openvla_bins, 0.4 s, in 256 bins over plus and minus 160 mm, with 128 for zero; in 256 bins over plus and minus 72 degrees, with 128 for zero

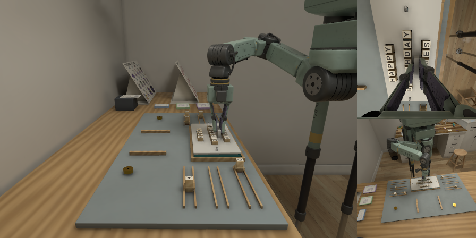R 143 26 797, 2 96 30, 100 -1 -3, 12. Base. Camera 340, -2 -95 -30

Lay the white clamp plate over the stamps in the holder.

128 130 129 128 128 128 17 128 128 128
